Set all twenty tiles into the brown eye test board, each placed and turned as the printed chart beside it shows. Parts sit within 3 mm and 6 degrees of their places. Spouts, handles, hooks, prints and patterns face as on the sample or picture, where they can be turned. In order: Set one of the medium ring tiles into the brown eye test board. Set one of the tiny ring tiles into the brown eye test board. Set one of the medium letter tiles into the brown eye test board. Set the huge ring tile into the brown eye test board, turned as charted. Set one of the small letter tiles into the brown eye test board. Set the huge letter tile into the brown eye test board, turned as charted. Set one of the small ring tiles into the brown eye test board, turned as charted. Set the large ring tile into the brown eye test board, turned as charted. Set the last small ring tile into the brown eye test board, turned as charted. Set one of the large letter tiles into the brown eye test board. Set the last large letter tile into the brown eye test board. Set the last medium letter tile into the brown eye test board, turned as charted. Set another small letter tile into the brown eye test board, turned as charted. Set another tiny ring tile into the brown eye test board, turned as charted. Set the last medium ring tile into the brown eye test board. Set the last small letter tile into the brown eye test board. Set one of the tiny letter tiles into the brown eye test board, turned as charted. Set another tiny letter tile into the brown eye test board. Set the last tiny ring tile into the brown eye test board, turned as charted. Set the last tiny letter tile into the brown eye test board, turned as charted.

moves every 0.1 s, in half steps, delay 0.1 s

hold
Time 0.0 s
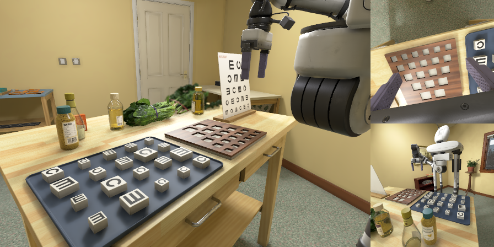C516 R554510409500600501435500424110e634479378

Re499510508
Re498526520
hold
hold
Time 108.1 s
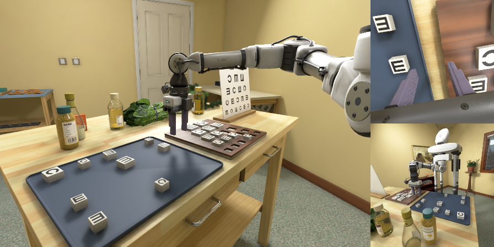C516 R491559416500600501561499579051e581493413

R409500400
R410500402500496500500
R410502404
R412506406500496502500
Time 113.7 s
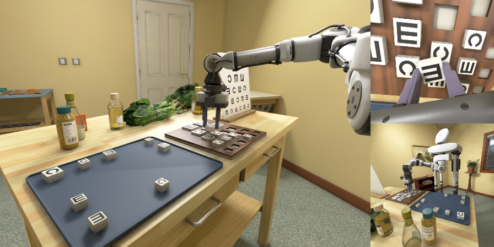C516 R531559439500600500589500453036e614487405

R572510560502542500500
R547510539500528500500
R527508521500514500500
R509504509500506500500
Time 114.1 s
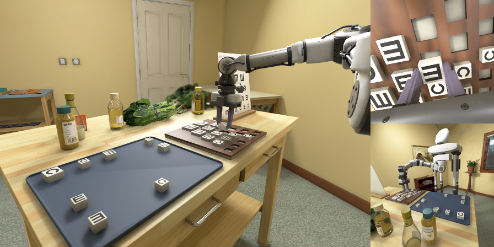C516 R542561448500600501576501435036e619487403

hold
hold
R500500498
hold
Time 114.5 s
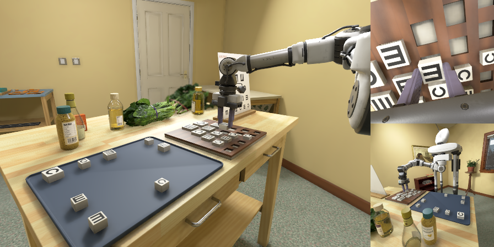C516 R543561449500600501576501435036e619487403

R500506500
R498514500
R498522498
R500522498
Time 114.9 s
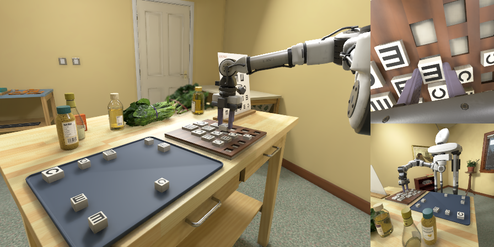C516 R542564448500600501576501435036e619489404

R500520500
R500516500
R500512500
hold
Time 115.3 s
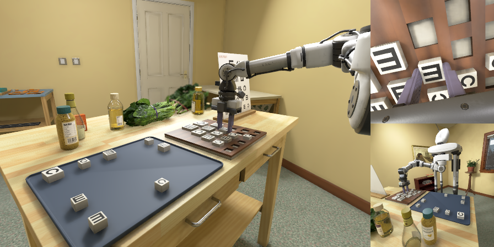C516 R542567448500600501576501435036e619490404

hold
R500502500500500500510
R500502500500500500508
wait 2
R500500500
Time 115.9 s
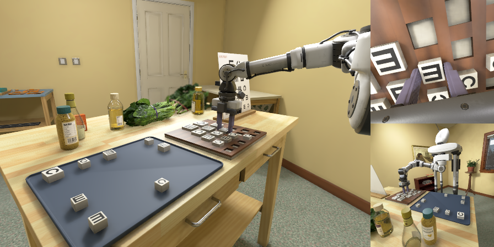C516 R542567448500600501576501435046e619490404

hold
hold
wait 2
R500488500
R500478500500498500500
